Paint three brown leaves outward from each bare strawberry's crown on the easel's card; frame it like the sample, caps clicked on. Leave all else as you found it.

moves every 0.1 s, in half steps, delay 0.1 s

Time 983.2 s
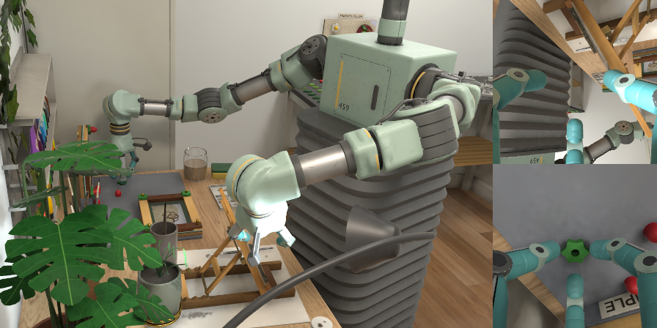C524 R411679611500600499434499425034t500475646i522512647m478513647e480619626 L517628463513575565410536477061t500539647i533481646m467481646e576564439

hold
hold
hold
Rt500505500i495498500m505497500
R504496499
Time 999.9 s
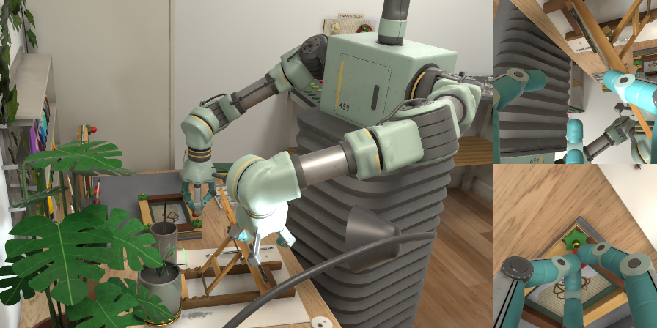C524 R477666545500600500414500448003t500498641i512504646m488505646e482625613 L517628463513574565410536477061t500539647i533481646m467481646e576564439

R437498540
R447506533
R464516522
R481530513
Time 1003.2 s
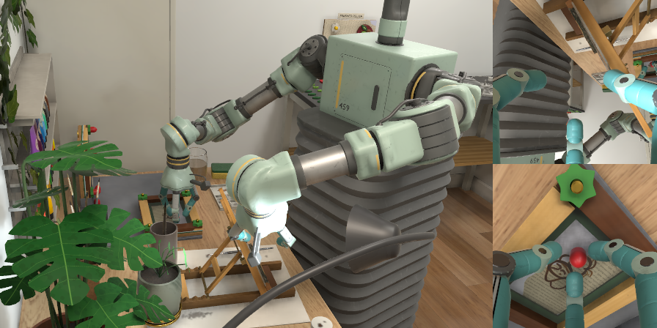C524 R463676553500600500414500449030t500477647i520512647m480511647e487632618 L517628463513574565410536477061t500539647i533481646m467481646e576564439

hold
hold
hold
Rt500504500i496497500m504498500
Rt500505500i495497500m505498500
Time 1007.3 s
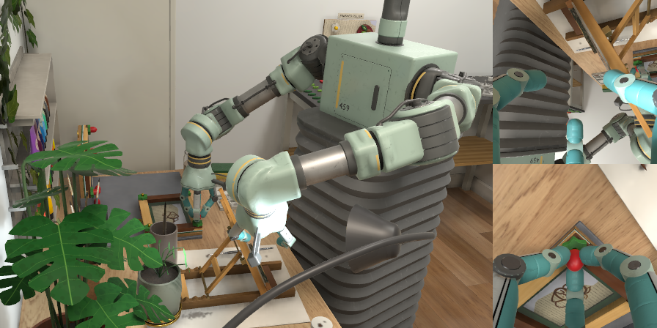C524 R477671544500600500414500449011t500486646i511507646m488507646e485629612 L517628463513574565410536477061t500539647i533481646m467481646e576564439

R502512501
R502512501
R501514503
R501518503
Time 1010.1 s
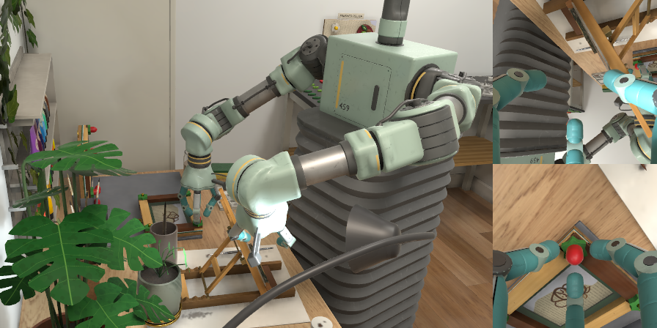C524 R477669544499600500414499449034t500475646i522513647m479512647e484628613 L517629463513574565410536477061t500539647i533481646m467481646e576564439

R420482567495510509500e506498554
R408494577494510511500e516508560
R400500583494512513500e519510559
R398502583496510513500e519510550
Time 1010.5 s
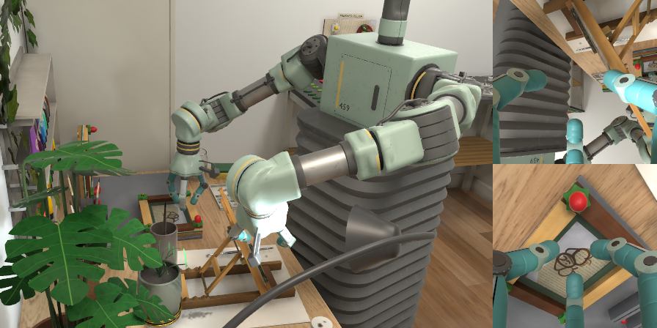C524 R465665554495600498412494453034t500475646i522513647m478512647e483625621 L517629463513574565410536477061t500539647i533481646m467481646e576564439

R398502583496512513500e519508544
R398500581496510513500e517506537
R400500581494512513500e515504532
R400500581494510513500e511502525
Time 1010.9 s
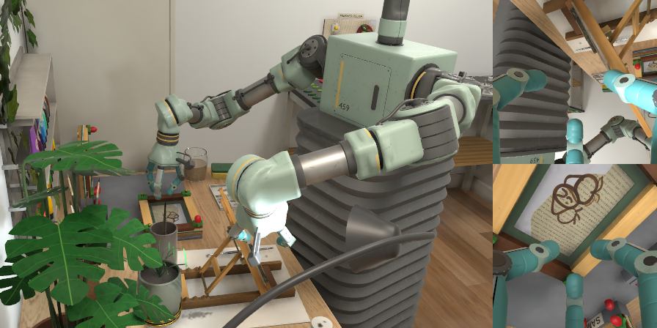C524 R447666568487599495410486459034t500475646i522513647m478512647e487626631 L517628463513574565410536477061t500539647i533481646m467481646e576564439

R400500583496512513500e507500519
R400500581496510513500
R400500581495512515500
R401500579495510515500
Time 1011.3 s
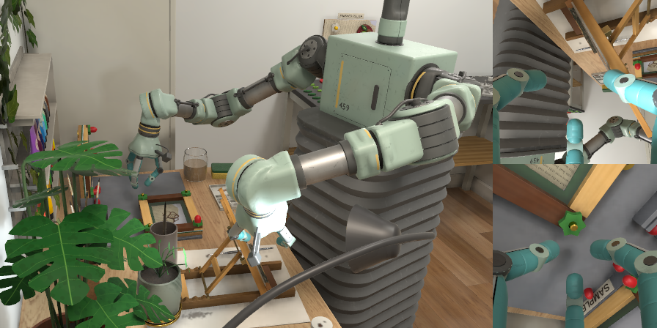C524 R428667582480598493409479466034t500475646i522513647m478512647e488626636 L517628463513575565410536477061t500539647i533481646m467481646e576564439

R403502578496510513500
R413508569496510511500
R435524546
R460536521498504506500
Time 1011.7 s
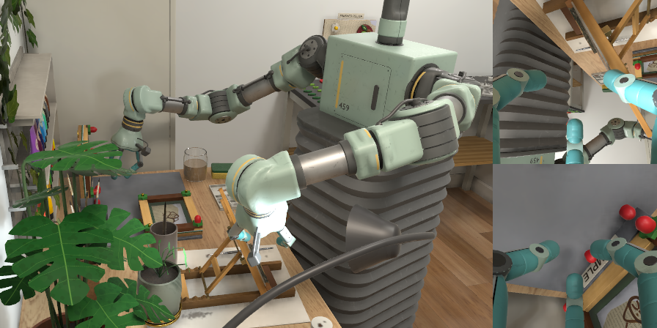C524 R411668596473596492408471472034t500475646i522513647m478512647e487623637 L517628463513575565410536477061t500539647i533481646m467481646e576564439

R483532501
hold
hold
R504496499
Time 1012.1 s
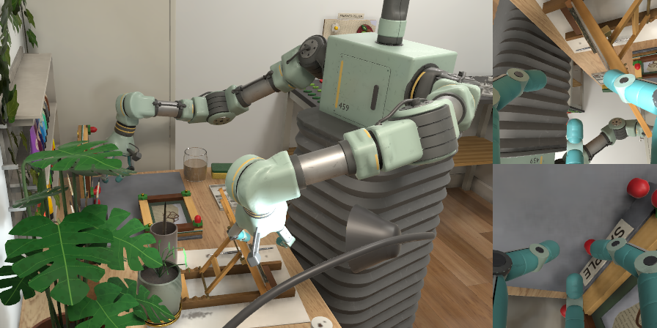C524 R405673599470595491409469474034t500475646i522513647m478512647e486624634 L517629463513575565410536477061t500539647i533481646m467481646e576564439

hold
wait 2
R503494499
hold
hold
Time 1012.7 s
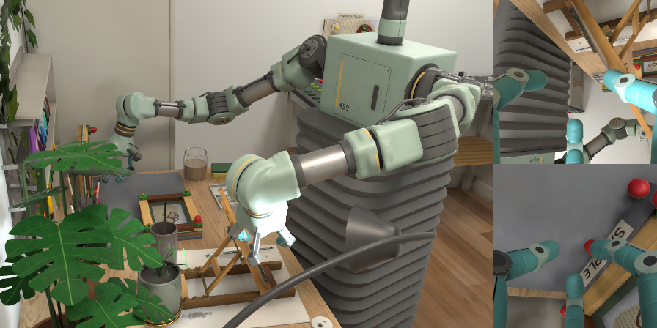C524 R405673599470595491409469474034t500475646i522513647m478512647e486624634 L517628463513575565410536477061t500539647i533481646m467481646e576564439

Rt500511501
R504496499t500520494
Rt500526485
Rt500526482
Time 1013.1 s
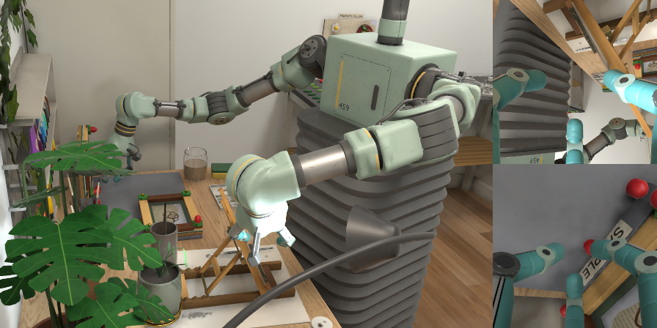C524 R405673599470595491409469474028t500485646i522513647m478512647e486624634 L517628463513575565410536477061t500539647i533481646m467481646e576564439

Rt500522481
Rt500517484
Rt500515485
Rt500513481
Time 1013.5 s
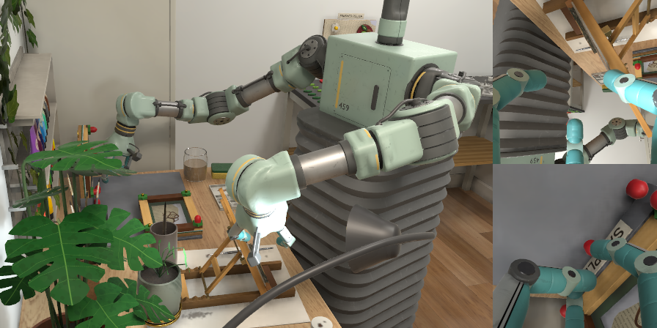C524 R405673598470595491409469474028t500515623i522513647m478512647e486624634 L517628463513575565410536477061t500539647i533481646m467481646e576564439

Rt500509487
Rt500504492
Rt500500496
Rt500500497
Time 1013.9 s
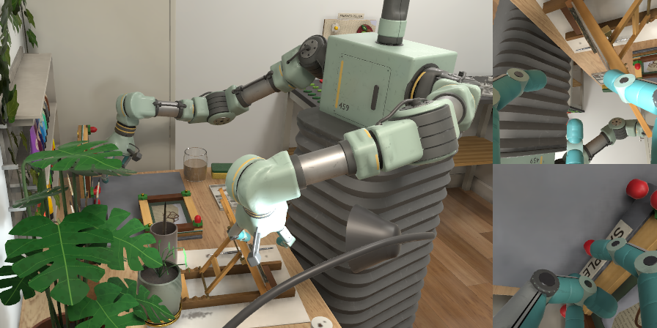C524 R405673598470595491409469474036t500528606i522513647m478512647e486624634 L517628463513575565410536477061t500539647i533481646m467481646e576564439

Rt500500496
R503496499t500500496
R497502497
R489508494t500500499
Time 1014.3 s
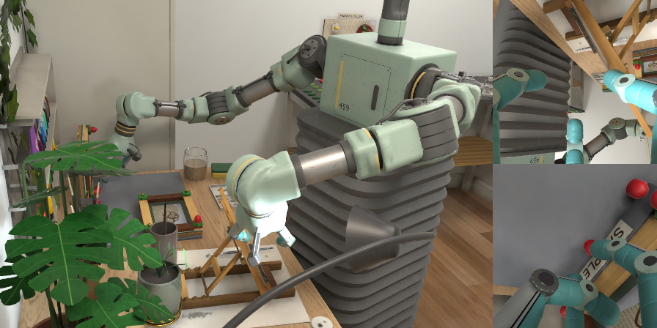C524 R405673598470595491409469474036t500528600i522513647m478512647e486624634 L517628463513575565410536477061t500539647i533481646m467481646e576564439

R483512493
R483514493t500500501
R485512493t500500502
R489512496
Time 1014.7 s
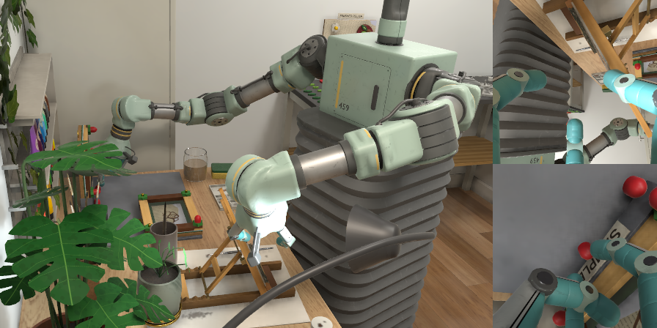C524 R402676597470595491409469474036t500528600i522513647m478512647e485624631 L517628463513575565410536477061t500539647i533481646m467481646e576564439

R491512495
R492512498t500500501
R492512498
R492510498
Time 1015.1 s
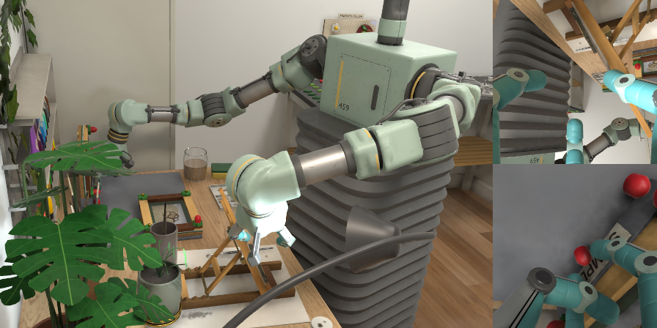C524 R400679597470595491409469474036t500528602i522513647m478512647e484623628 L517628463513575565410536477061t500539647i533481646m467481646e576564439

R495510496
R499510497
hold
R502500501
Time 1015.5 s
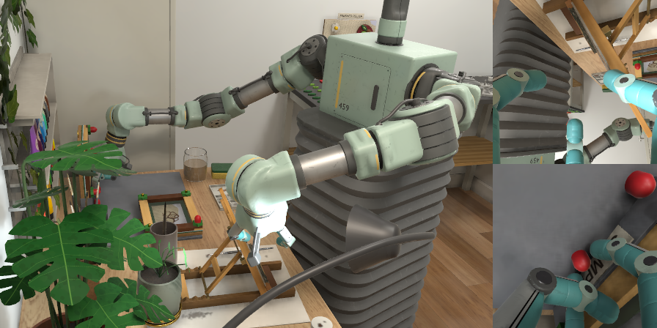C524 R398681596470595491409469474036t500528603i522512647m478512647e483623625 L517628463513575565410536477061t500539647i533481646m467481646e576564439

hold
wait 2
Ri491496500m508496501
Ri492497501m508497501
hold
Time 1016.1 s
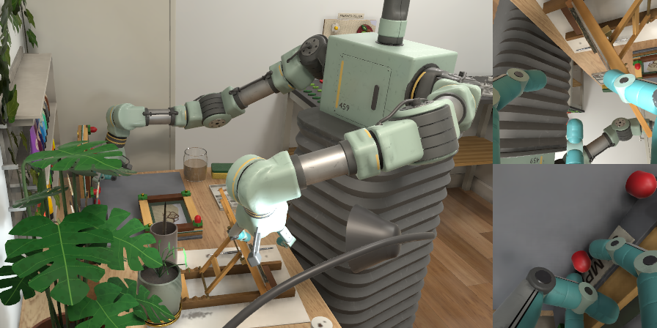C524 R398682596470595491409469474034t500528602i521511647m479511647e483623625 L517628463513575565410536477061t500539647i533481646m467481646e576564439

Rm503499500
R504496499i497499500
Ri496498500
Ri495498500
Ri495498500
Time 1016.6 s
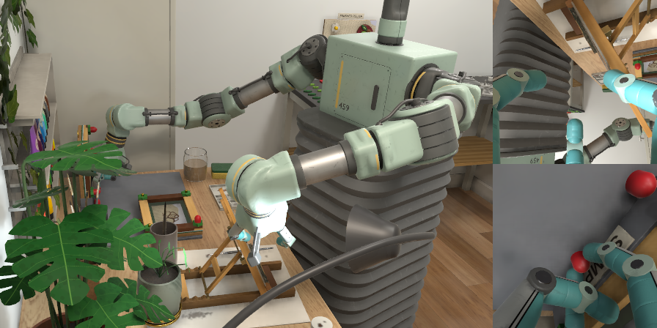C524 R398682596470595491409469474027t500528602i515509648m484509648e483623625 L517628463513575565410536477061t500539647i533481646m467481646e576564439

Rm503499499
Rm504499499
Ri496499499
hold
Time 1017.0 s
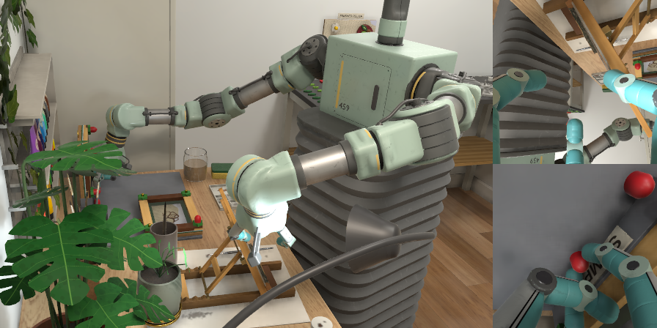C524 R398681596470595491409469474026t500528603i514508649m483509648e483623625 L517628463513575565410536477061t500539647i533481646m467481646e576564439

hold
R512498502i495499498
R522496503
R534496505
R541496505
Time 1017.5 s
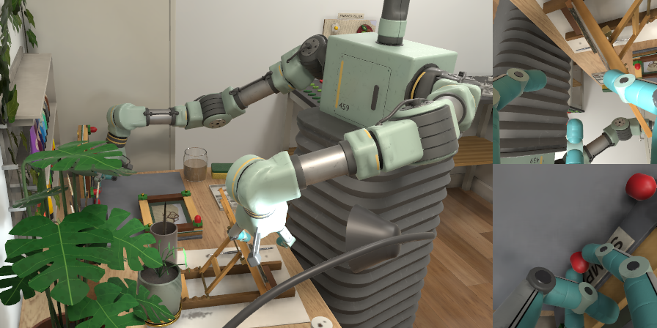C524 R399681596470595491409469474026t500528602i513509649m483509649e483624626 L517629463513574565410536477061t500539647i533481646m467481646e576564439

R542496505
R544496506
R544496506
R545496504
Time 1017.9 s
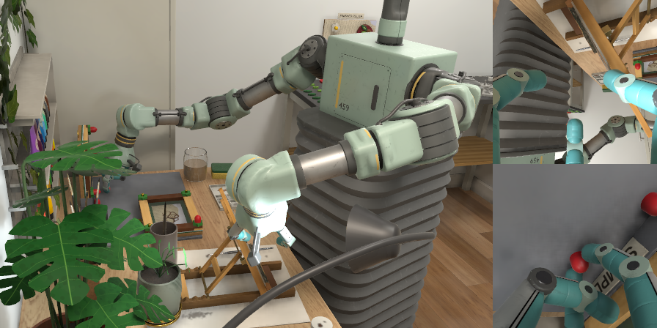C524 R406681597470595491409469474026t500528602i513508649m483509649e488627633 L517628463513575565410536477061t500539647i533481646m467481646e576564439

R542496505
R541496505
R534498505
R527498502e513512506
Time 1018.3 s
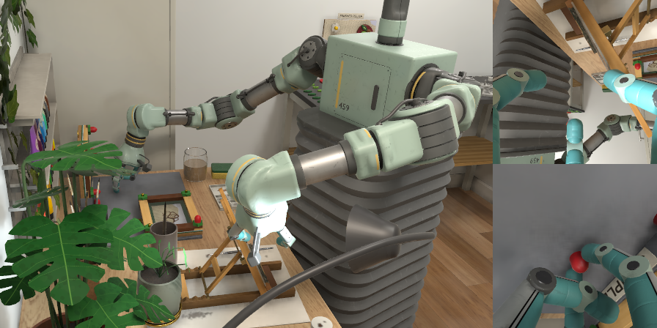C524 R413681598470595491409469474026t500528603i514508649m483509649e492629639 L517628463513575565410536477061t500539647i533481646m467481646e576564439

R516498501
hold
hold
hold
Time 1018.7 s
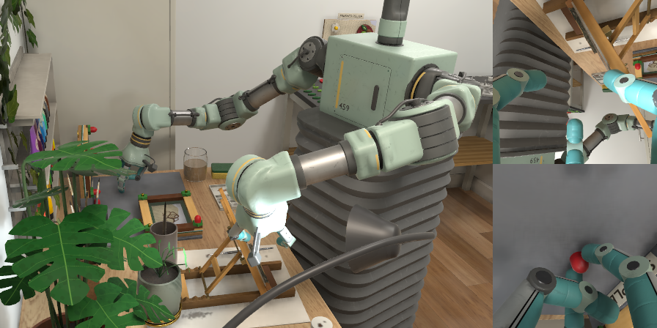C524 R416681598470595491409469474026t500528602i513509649m483509649e494630641 L517629463513574565410536477061t500539647i533481646m467481646e576564439

hold
Ri508505500m492505500
Ri507504499m492505499
Ri507504499
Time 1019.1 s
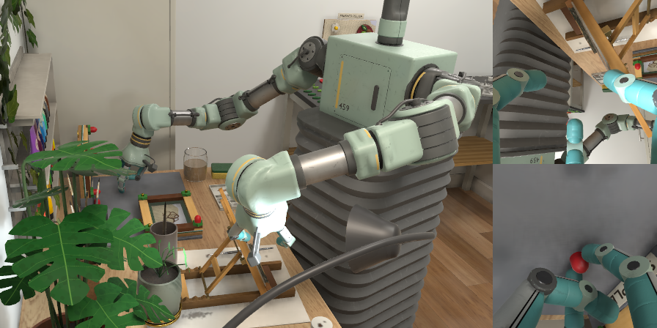C524 R416681598470595491409469474027t500528603i514509649m482509649e494630641 L517628463513575565410536477061t500539647i533481646m467481646e576564439

Ri506503499
Ri504501499m500500499
hold
hold
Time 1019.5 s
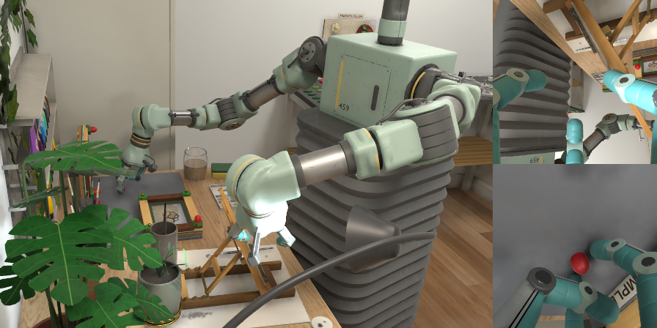C524 R416682598470595491409469474038t500528602i522513647m476513648e494630641 L517628463513575565410536477061t500539647i533481646m467481646e576564439

hold
Rm501500500
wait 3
R502494501
R502482501
R502466501
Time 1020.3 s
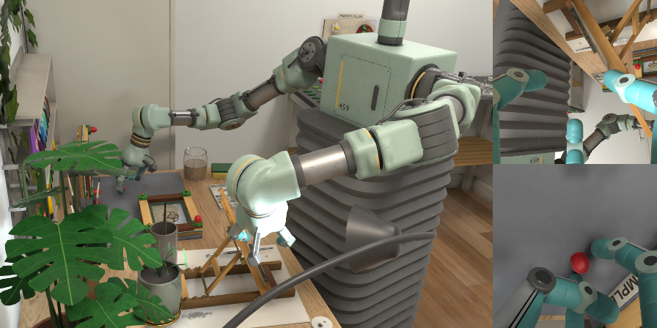C524 R416681598470595491409469474038t500528603i523513647m477513647e494630641 L517628463513575565410536477061t500539647i533481646m467481646e576564439

R503454499
R502452501
R504466499
hold
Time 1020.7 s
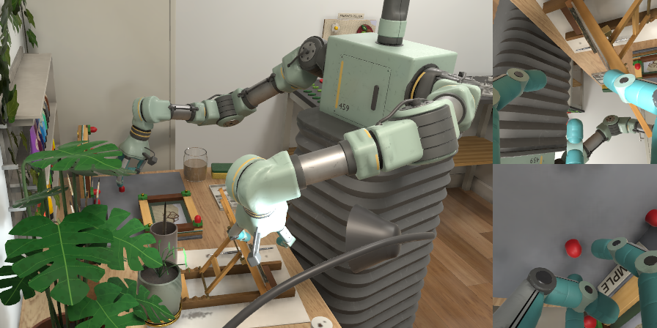C524 R416675598470595491409469474038t500528602i523513647m477513647e493628642 L517628463513575565410536477061t500539647i533481646m467481646e576564439

hold
R502496501
hold
R502494501t500489520i495497500m505498500
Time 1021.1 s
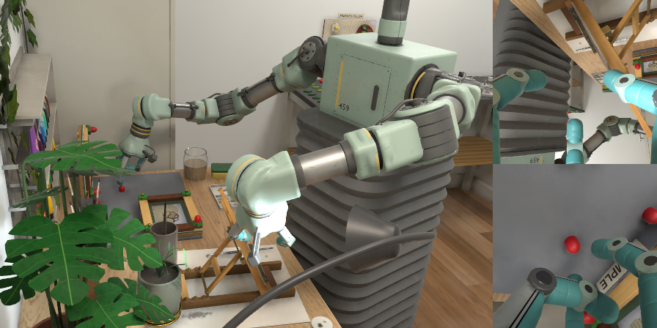C524 R416674598470595491409469474038t500528603i523513647m477513647e492627642 L517628463513575565410536477061t500539647i533481646m467481646e576564439

R504482501501500496500t500453542i496498500m503498500
R504468501504500489500t500453539
R492460499509500471500t500466521
R480462498513500454500t500486505
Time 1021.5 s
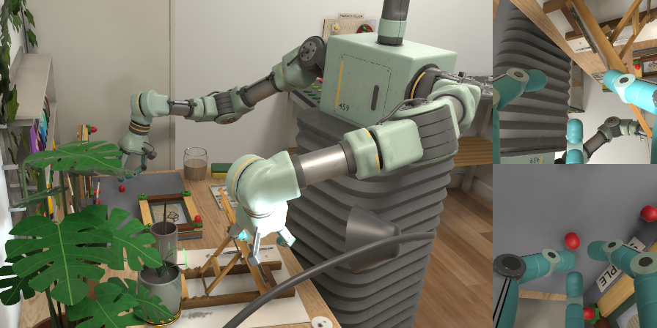C524 R417671599474596493408473474023t500486643i519511647m480511647e491626642 L517628463513575565410536477061t500539647i533481646m467481646e576564439

R478482495513500454500t500496501
R485508495509500465500
R497520497506500483500t500498501
R502512501
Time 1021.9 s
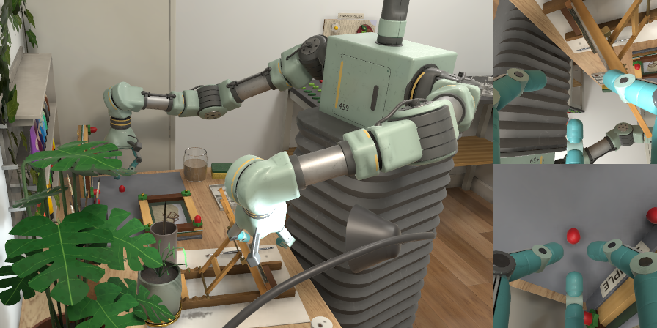C524 R413670598499600499404498472028t500479646i519511647m480511647e480617628 L517629463513574565410536477061t500539647i533481646m467481646e576564439

hold
hold
hold
R503516499
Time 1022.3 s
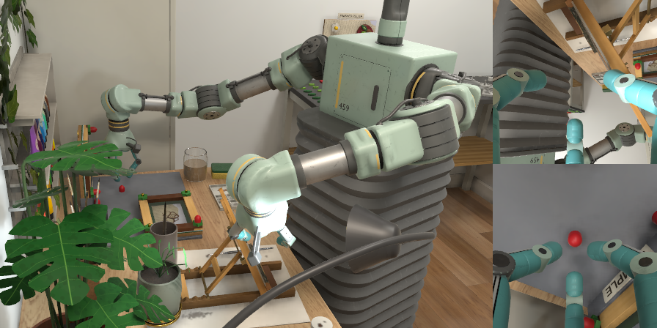C524 R413671599500600500404500473029t500478646i519511647m480511647e479617626 L517628463513575565410536477061t500539647i533481646m467481646e576564439

R503534497
R505544497
R504538499
R504530501
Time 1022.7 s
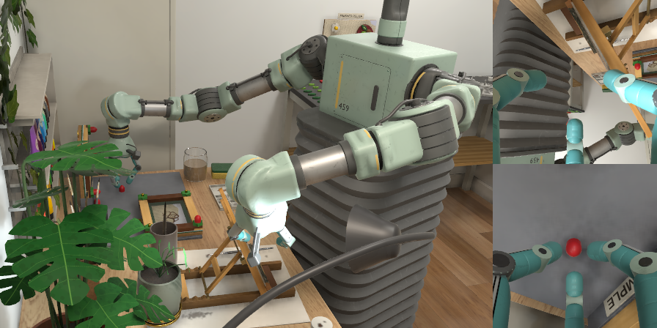C524 R413677598500600500404500473029t500477646i519511647m480511647e479618624 L517629463513574565410536477061t500539647i533481646m467481646e576564439

R504524501
R504514501
hold
R503498499
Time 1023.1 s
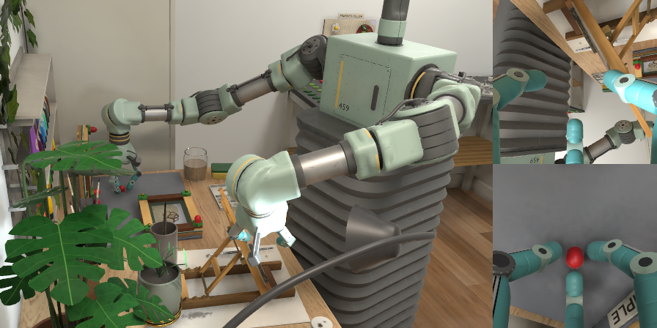C524 R413681598500600500404500473029t500477646i519511647m480511647e480620623 L517628463513575565410536477061t500539647i533481646m467481646e576564439

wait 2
R504496499t500504500i495497499m505498499
Rt500505500
Rt500505500i495497500m505498500
Rt500505500i496498500m504498500
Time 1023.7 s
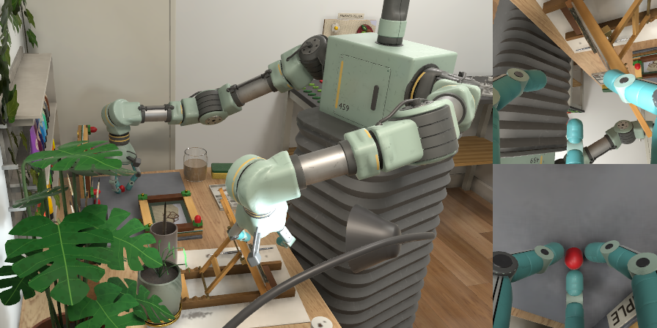C524 R413681598500600500404500473022t500481646i516509646m483510646e480620623 L517628463513575565410536477061t500539647i533481646m467481646e576564439

Rt500505500i496498500m504498500
Rt500505500i495497500m504497500
Rt500504498i494496497m506496497
Rt500514492i481489488m518489488
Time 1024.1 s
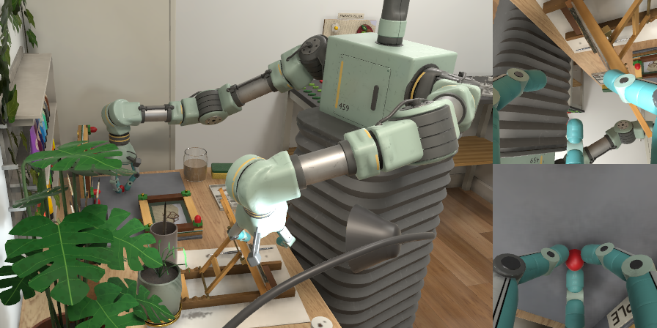C524 R413681598500600500404500473015t500485647i513508647m486508647e480620623 L517628463513575565410536477061t500539647i533481646m467481646e576564439

Rt500523485i472483476m529484477
Rt500525484i470482475m530483476
hold
Ri471483476
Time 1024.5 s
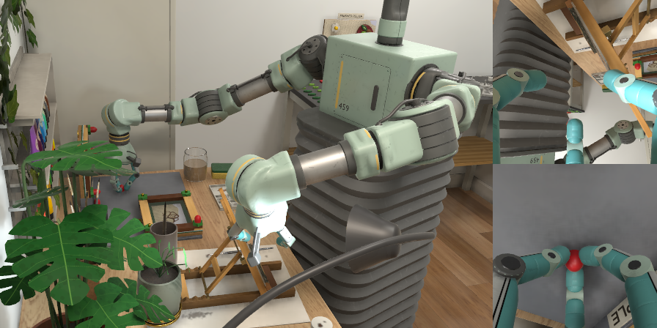C524 R413681598500600500404500473011t500486646i511507646m488507646e480620623 L517628463513575565410536477061t500539647i533481646m467481646e576564439

hold
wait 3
R504484499
R504470499
R504448499
